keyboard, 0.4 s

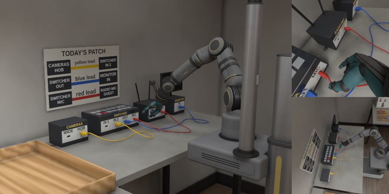R 5 444 1755, -80 60 2, 47 61 64, 29, tips 12 11 105, 13 69 106, 5 37 62. Base. Camera 522, 0 20 98, 100 0 0

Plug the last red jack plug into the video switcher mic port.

> d25 r60 s34 i10 q10 l3 z32 thumb 0 -14 -1 index 0 13 -2
